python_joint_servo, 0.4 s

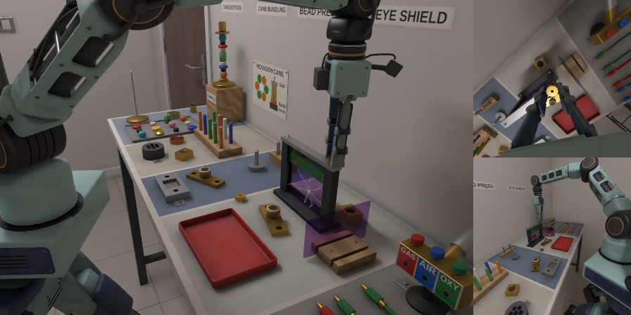R joints 28 45 59 73 -38 82 -153, 599 46 177, 0 0 -100, 1 -100 0, 26. Torso joints 344. Base. Camera 399 -592 461, 1 91 -41, 100 -2 -1
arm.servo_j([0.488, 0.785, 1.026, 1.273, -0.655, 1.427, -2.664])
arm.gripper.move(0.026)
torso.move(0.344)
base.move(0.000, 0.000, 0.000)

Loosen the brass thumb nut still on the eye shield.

arm.servo_j([0.486, 0.788, 1.025, 1.266, -0.649, 1.434, -2.724])
arm.gripper.move(0.036)
